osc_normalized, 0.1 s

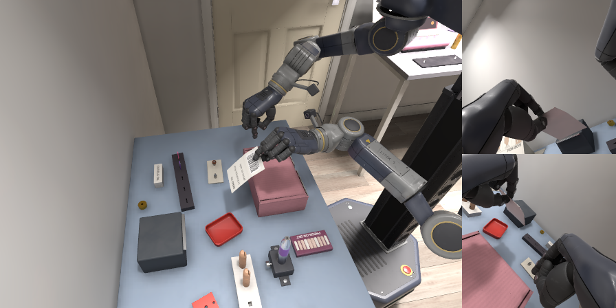R 505 -214 162, 20 9 -98, 97 8 21, 0, tips 21 44 80, 17 48 125, 6 43 75, -10 40 66, -22 39 60. L 568 -83 215, 83 -9 -55, -55 3 -84, 0, tips 15 -40 123, 17 -51 124, 6 -45 63, -10 -43 56, -22 -42 51. Base. Camera 822 326 723, -28 -64 -72, -91 42 -2

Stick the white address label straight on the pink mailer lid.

[-0.005, 0.003, -0.020, 0.002, 0.007, 0.006, 1.00, 0.000, 0.000, 0.000, 0.000, 0.000, 0.000, 0.000, 0.000, 0.000, 0.000, 0.000, 0.000, 0.000, 0.000, 0.000, -0.135, -0.044, -0.035, -0.021, -0.030, -0.002, 1.00, 0.000, 0.000, 0.000, 0.000, 0.000, 0.000, 0.000, 0.000, 0.000, 0.000, 0.000, 0.000, 0.000, 0.000, 0.000, 0.000, 0.000, 0.000]
